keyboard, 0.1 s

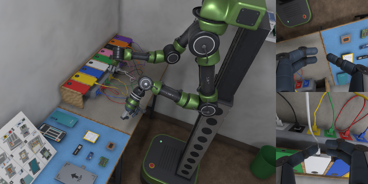R -112 936 1217, -28 95 11, -14 7 -99, 15, tips 0 -17 130, 12 16 130, -12 16 130. L 34 901 758, -7 100 2, -67 -3 -74, 18, tips 0 18 129, 12 -17 131, -12 -17 131. Base. Camera 1063, 6 68 73, 100 -9 0

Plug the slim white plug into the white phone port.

R> r1 k1 l1 L> x1
